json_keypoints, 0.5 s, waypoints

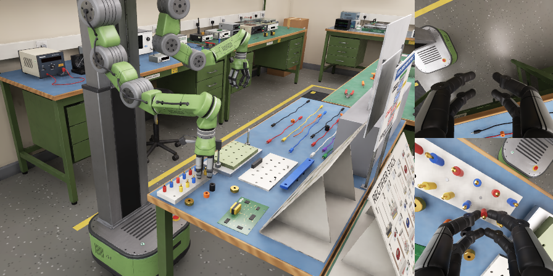R 547 -182 837, 0 0 -100, -49 87 0, 8, tips 18 -11 146, 18 13 146, -18 7 144, -18 -6 144. L 220 580 921, 0 0 -100, 36 93 0, 30, tips 18 23 146, 18 -23 147, -18 -23 147, -18 23 147. Base. Camera 1146 -1034 1472, -52 74 -43, 81 58 3
{"right": {"points": [547.2, -182.4, 956.7, 554.1, -194.1, 836.7, 540.4, -170.0, 836.7], "thumb": [18.4, -11.1, 146.2], "index": [18.4, 12.6, 146.4], "middle": [-18.4, 6.9, 144.2], "ring": [-18.4, -5.8, 144.0]}, "left": {"points": [220.0, 579.8, 1040.6, 229.2, 602.7, 920.6, 211.4, 556.3, 920.7], "thumb": [18.4, 22.7, 146.4], "index": [18.4, -23.0, 146.8], "middle": [-18.4, -23.0, 146.8], "ring": [-18.4, 22.8, 146.8]}, "base": [0.0, 0.0, 0.000]}

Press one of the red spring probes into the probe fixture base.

{"right": {"points": [548.8, -173.9, 1000.2, 554.1, -182.0, 880.2, 543.5, -165.0, 880.3], "thumb": [18.4, -4.2, 143.2], "index": [18.4, 2.6, 142.4], "middle": [-18.4, 2.4, 142.5], "ring": [-18.4, -1.0, 142.1]}, "left": {"points": [220.1, 579.7, 1040.7, 229.3, 602.8, 920.6, 211.4, 556.1, 920.7], "thumb": [18.4, 22.8, 147.2], "index": [18.4, -23.2, 147.0], "middle": [-18.4, -23.2, 147.0], "ring": [-18.4, 23.3, 147.0]}, "base": [0.0, 0.1, 0.000]}
